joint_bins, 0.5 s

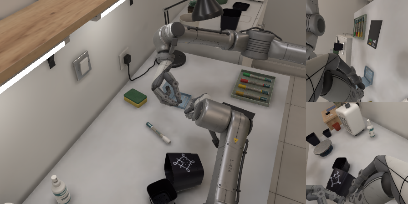R joints 80 29 -47 58 116 -91 18, 672 0 963, -77 25 -59, 53 76 -37, 0, tips 17 43 134, 26 58 135, 7 56 135, -11 44 71. L joints 54 43 -42 127 59 -63 -39, 619 17 937, 69 -17 -70, 27 96 4, 0, tips 18 -49 132, 26 -60 136, 6 -50 133, -11 -44 63. Torso joints 590. Camera 423 674 1608, 33 -66 -67, -90 -43 -3

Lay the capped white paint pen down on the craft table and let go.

130 129 126 136 112 136 110 57 126 115 128 130 143 128 128 141 127 128 128 128 124 140 135 141 135 127 131 89 124 149 128 128 112 128 128 107 130 128 129 135 128
